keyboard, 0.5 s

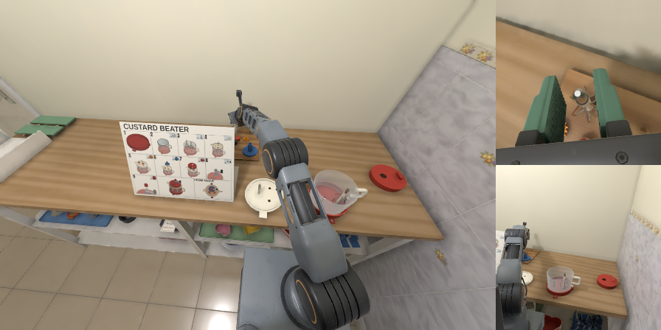R -65 505 756, -35 58 73, 90 0 43, 28. Base. Camera 627, 0 76 65, 100 0 0

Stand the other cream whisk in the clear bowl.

> f1 x28
